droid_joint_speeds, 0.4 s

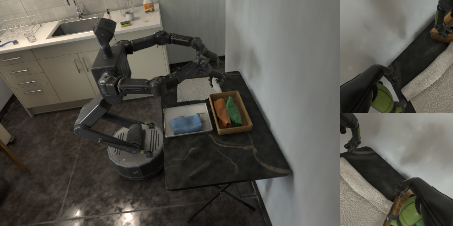R joints 91 18 -87 57 69 -61 33, 693 -102 93, 1 0 -100, 99 17 1, 44, tips 15 17 124, 24 77 126, 6 76 125, -10 41 66, -22 39 59. L joints 92 19 -90 57 70 -60 36, 694 111 88, 0 0 -100, -99 13 0, 44, tips 15 -17 124, 24 -76 125, 6 -76 125, -10 -40 66, -21 -40 58. Torso joints 256. Base. Camera 527 -1379 1029, -10 74 -66, 99 0 -15

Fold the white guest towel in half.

[0.01, 0.29, -0.09, 0.65, -0.14, -0.08, 0.41, 0.54, 0.000, 0.000, 0.000, 0.000, 0.000, 0.000, 0.000, 0.000, 0.000, 0.000, 0.000, 0.000, 0.000, 0.000, 0.000, 0.01, 0.27, -0.06, 0.64, -0.17, -0.09, 0.41, 0.54, 0.000, 0.000, 0.000, 0.000, 0.000, 0.000, 0.000, 0.000, 0.000, 0.000, 0.000, 0.000, 0.000, 0.003, 0.003, 0.005, 0.000, 0.000, 0.000]
